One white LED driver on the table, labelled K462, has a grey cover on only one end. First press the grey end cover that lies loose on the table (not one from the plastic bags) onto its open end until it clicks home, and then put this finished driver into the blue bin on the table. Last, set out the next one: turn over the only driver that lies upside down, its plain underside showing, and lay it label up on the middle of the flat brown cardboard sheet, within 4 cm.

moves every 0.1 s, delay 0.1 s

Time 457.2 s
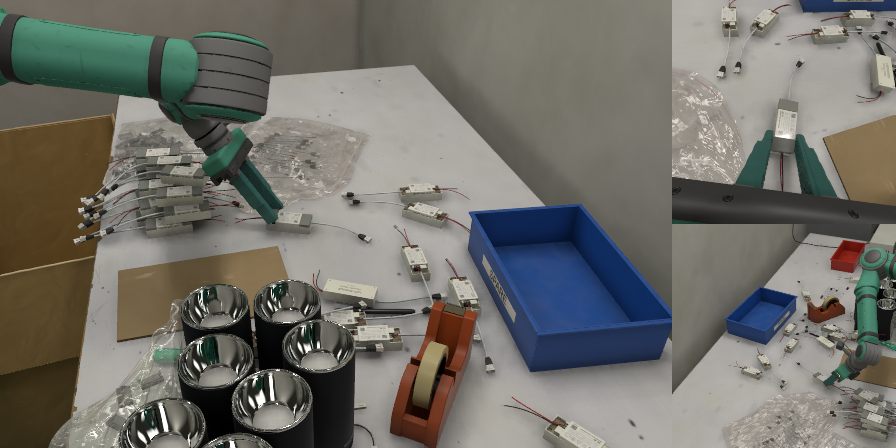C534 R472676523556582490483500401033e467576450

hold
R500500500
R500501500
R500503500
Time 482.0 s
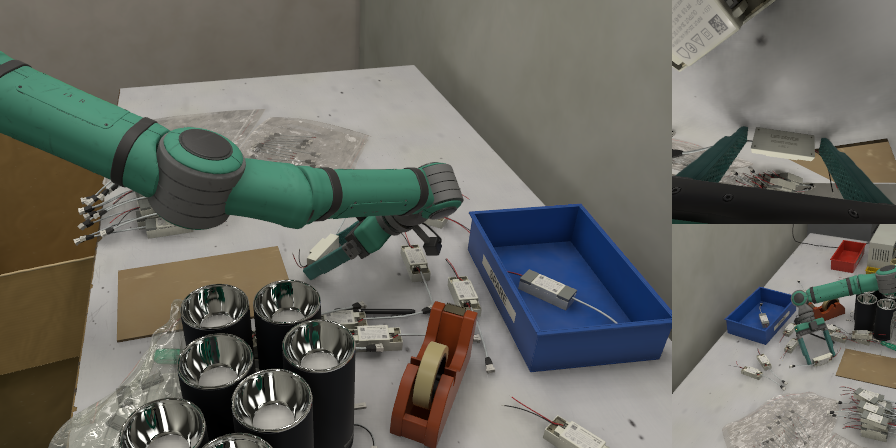C534 R496680495440572533452500413108e457599427

R499488501493500486500e499475470
R498489500492500484500
R498491501492500484500
R498492501492500484500
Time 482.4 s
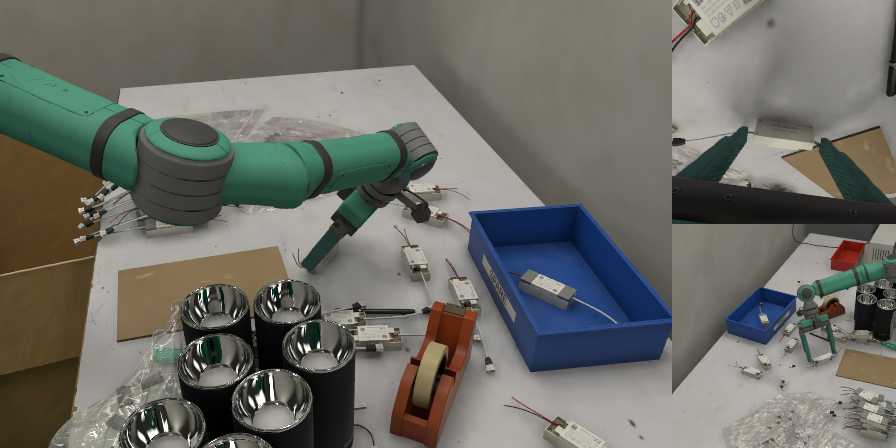C534 R495676495455586525452500412108e457591417

R499492501491500484500
R499493501491500484500e501473490
R498493501492500484500e502473493
R499495500492500484500
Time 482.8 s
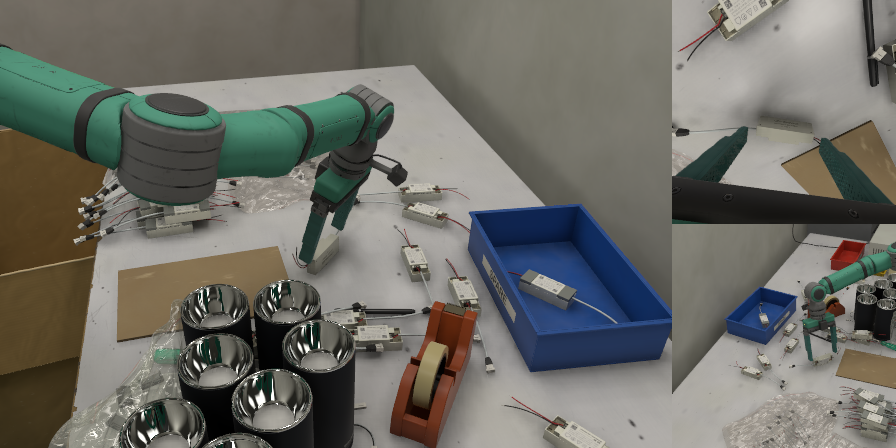C534 R494672495481598511452500412108e457578409

R500498501491500484500
R500501500491500484500
R500501500491500483500
R500501500491500483500
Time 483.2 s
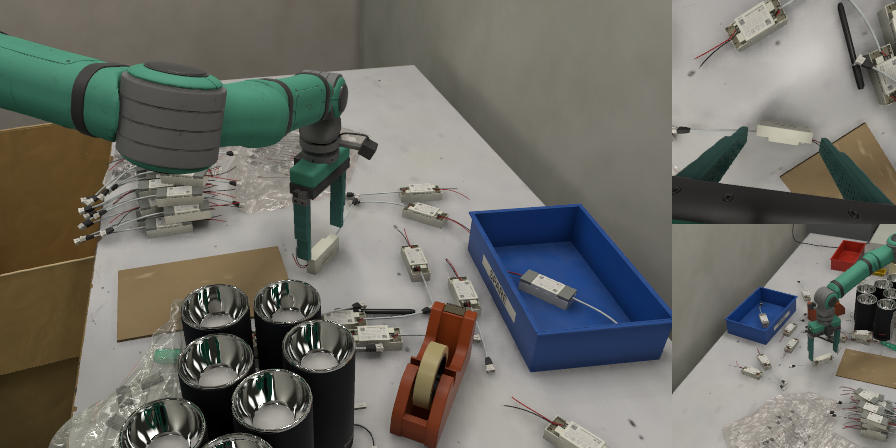C534 R494672495506600497451500413108e458570411

R500501501491500484500
R500502500491500484500e508489520
R500501500492500485500
R500500500493500489500
